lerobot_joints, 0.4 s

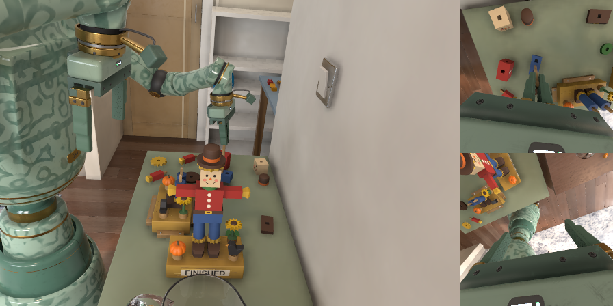R joints 125 57 -94 121 -107 126 -159, 361 -243 394, -9 0 -100, 0 -100 0, 110. L joints 46 32 -34 101 96 -136 -102, 511 236 156, 14 -3 -99, -17 -99 0, 6. Torso joints 340. Base. Camera 604 -717 635, -7 88 -48, 99 12 8
{"right_j1.pos": 124.5, "right_j2.pos": 57.2, "right_j3.pos": -94.1, "right_j4.pos": 120.9, "right_j5.pos": -106.6, "right_j6.pos": 125.5, "right_j7.pos": -158.6, "right_grip.pos": 100, "left_j1.pos": 45.9, "left_j2.pos": 31.6, "left_j3.pos": -34.0, "left_j4.pos": 100.5, "left_j5.pos": 96.2, "left_j6.pos": -136.0, "left_j7.pos": -101.8, "left_grip.pos": 6, "t1.pos": 339.6, "forward.pos": 0.0, "left.pos": 0.0, "turn_left.pos": 0.0}

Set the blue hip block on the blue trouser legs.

{"right_j1.pos": 124.5, "right_j2.pos": 57.2, "right_j3.pos": -94.1, "right_j4.pos": 120.9, "right_j5.pos": -106.6, "right_j6.pos": 125.5, "right_j7.pos": -158.6, "right_grip.pos": 100, "left_j1.pos": 51.6, "left_j2.pos": 33.4, "left_j3.pos": -37.9, "left_j4.pos": 103.2, "left_j5.pos": 106.3, "left_j6.pos": -140.5, "left_j7.pos": -98.4, "left_grip.pos": 0, "t1.pos": 339.7, "forward.pos": 0.0, "left.pos": 0.0, "turn_left.pos": 0.0}
